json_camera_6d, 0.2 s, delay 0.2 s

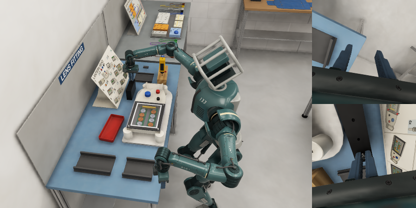R -183 -188 2060, 2 73 69, -99 -10 13, 8. L 32 377 1342, 1 73 69, 8 68 -72, 50. Base. Camera 1364, -2 -73 -68
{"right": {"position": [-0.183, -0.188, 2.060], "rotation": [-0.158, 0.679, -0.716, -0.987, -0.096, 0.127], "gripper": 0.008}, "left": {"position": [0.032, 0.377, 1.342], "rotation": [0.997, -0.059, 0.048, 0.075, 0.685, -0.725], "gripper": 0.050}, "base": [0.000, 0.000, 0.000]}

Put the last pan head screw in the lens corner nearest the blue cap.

{"right": {"position": [-0.175, -0.180, 2.003], "rotation": [-0.158, 0.679, -0.717, -0.987, -0.097, 0.126], "gripper": 0.000}, "left": {"position": [0.032, 0.377, 1.341], "rotation": [0.997, -0.059, 0.048, 0.075, 0.685, -0.725], "gripper": 0.050}, "base": [0.000, 0.000, 0.000]}
